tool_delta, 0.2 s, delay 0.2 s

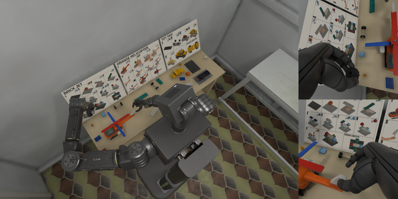R -73 1259 577, -50 77 -40, -62 0 79, 18, tips 12 18 104, 12 61 105, 5 36 62, -8 34 56, -18 33 50. L -348 1112 472, -10 94 -32, -18 -33 -92, 18, tips 13 -23 104, 20 -53 105, 5 -53 105, -8 -35 47, -18 -35 43. Base. Camera 1404, 2 89 46, 100 -2 0

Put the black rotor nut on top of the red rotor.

R500500500500500500501t500500500i500500500m499500500l500500499 L569489463505500436485t501479493i498511496m500510496r500500500l500500500
